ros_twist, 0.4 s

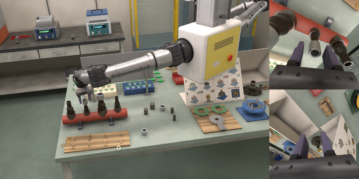R 299 -420 338, 0 0 -100, 52 -85 0, 34. L 501 534 180, 0 0 -100, 26 97 0, 49. Base. Camera -836 1116 1045, 70 -51 -50, -61 -79 -6

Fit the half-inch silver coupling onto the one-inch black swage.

right_twist: {linear: {x: 0.000, y: 0.000, z: 0.000}, angular: {x: 0.00, y: 0.00, z: 0.00}}
right_gripper: {position: 0.034}
left_twist: {linear: {x: -0.112, y: -0.064, z: 0.134}, angular: {x: 0.00, y: 0.00, z: 0.00}}
left_gripper: {position: 0.049}
cmd_vel: {linear: {x: 0.000, y: 0.000}, angular: {z: 0.000}}
